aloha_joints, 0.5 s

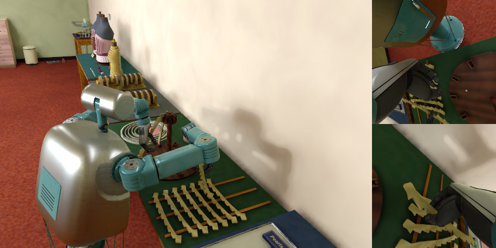R joints 118 26 -107 93 -102 99 -73, 573 -190 103, -28 -4 -96, 67 -73 -16, 20, tips 14 29 124, 21 63 125, 4 64 126. L joints 113 24 -74 123 99 -84 -68, 424 19 211, 63 -14 -77, 75 35 56, 17, tips 15 -31 125, 22 -63 125, 4 -63 126. Torso joints 144. Base. Camera -361 -962 950, 65 62 -44, 71 -71 4
[1.971, 0.424, -1.292, 2.146, 1.721, -1.474, -1.181, 0.18, 0.015, -0.031, 0.125, 0.022, -0.063, 0.125, 0.004, -0.063, 0.126, 2.060, 0.458, -1.869, 1.627, -1.786, 1.727, -1.267, 0.21, 0.014, 0.029, 0.124, 0.021, 0.063, 0.125, 0.004, 0.064, 0.126, 0.144, 0.000, 0.000, 0.000]

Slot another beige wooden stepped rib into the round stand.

[2.066, -0.010, -1.494, 2.002, 1.419, -1.465, -1.163, 0.18, 0.015, -0.031, 0.125, 0.022, -0.063, 0.125, 0.004, -0.063, 0.125, 2.137, 0.296, -1.958, 1.504, -1.534, 1.777, -1.147, 0.05, 0.015, 0.044, 0.120, 0.021, 0.054, 0.122, 0.004, 0.057, 0.123, 0.144, 0.000, 0.000, 0.000]
